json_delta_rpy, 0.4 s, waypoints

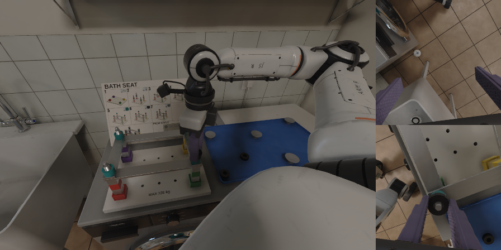R 325 -299 185, 0 0 -100, 41 -91 0, 34. L 400 239 286, 0 0 -100, -48 88 0, 128. Base. Head -46 37. Camera 130 -62 520, 56 -57 -60, -72 -70 0

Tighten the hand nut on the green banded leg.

{"right": {"position": {"x": 0.7, "y": 0.9, "z": -0.1}, "rotation": {"roll": 0.5, "pitch": 0.2, "yaw": -48.5}, "grip": 0.22}, "left": {"position": {"x": 0.5, "y": 0.3, "z": -0.4}}, "base": {"forward": 0.0, "left": -0.1, "turn_left": 0.0}}
